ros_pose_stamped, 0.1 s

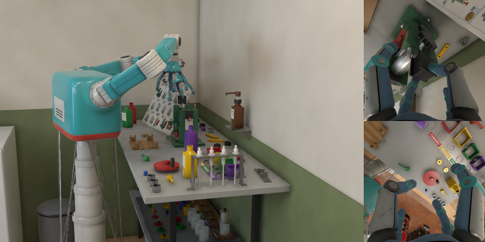R 310 -351 347, -1 -1 -100, -27 -96 1, 46, tips 0 -28 123, 66 0 123, 0 31 124, -66 0 123. L 565 27 242, 19 -23 -96, 31 94 -16, 24, tips 0 17 122, 66 0 123, 0 -20 129, -66 0 123. Base. Camera -662 -2252 646, 46 86 -21, 88 -47 0
right_pose: {position: {x: 0.3104, y: -0.3508, z: 0.3471}, orientation: {x: 0.991, y: -0.137, z: -0.004, w: 0.003}}
right_gripper: {position: 0.0462}
right_thumb: {thumb_x: 0.0000, thumb_y: -0.0282, thumb_z: 0.1233}
right_index: {index_x: 0.0662, index_y: 0.0000, index_z: 0.1232}
right_middle: {middle_x: 0.0000, middle_y: 0.0314, middle_z: 0.1236}
right_ring: {ring_x: -0.0656, ring_y: 0.0000, ring_z: 0.1232}
left_pose: {position: {x: 0.5649, y: 0.0275, z: 0.2423}, orientation: {x: 0.150, y: 0.977, z: -0.100, w: 0.110}}
left_gripper: {position: 0.0243}
left_thumb: {thumb_x: 0.0000, thumb_y: 0.0173, thumb_z: 0.1223}
left_index: {index_x: 0.0659, index_y: 0.0000, index_z: 0.1230}
left_middle: {middle_x: 0.0000, middle_y: -0.0205, middle_z: 0.1288}
left_ring: {ring_x: -0.0664, ring_y: 0.0000, ring_z: 0.1232}
base: {forward: 0.0000, left: 0.0000, turn_left: 0.000}

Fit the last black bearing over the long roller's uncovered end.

right_pose: {position: {x: 0.3102, y: -0.3507, z: 0.3471}, orientation: {x: 0.991, y: -0.137, z: -0.004, w: 0.003}}
right_gripper: {position: 0.0461}
right_thumb: {thumb_x: 0.0000, thumb_y: -0.0275, thumb_z: 0.1230}
right_index: {index_x: 0.0658, index_y: 0.0000, index_z: 0.1231}
right_middle: {middle_x: 0.0000, middle_y: 0.0315, middle_z: 0.1237}
right_ring: {ring_x: -0.0659, ring_y: 0.0000, ring_z: 0.1231}
left_pose: {position: {x: 0.5654, y: 0.0266, z: 0.2368}, orientation: {x: 0.151, y: 0.977, z: -0.100, w: 0.110}}
left_gripper: {position: 0.0094}
left_thumb: {thumb_x: 0.0000, thumb_y: 0.0071, thumb_z: 0.1175}
left_index: {index_x: 0.0659, index_y: 0.0000, index_z: 0.1228}
left_middle: {middle_x: 0.0000, middle_y: -0.0037, middle_z: 0.1225}
left_ring: {ring_x: -0.0663, ring_y: 0.0000, ring_z: 0.1233}
base: {forward: -0.0001, left: 0.0000, turn_left: 0.000}
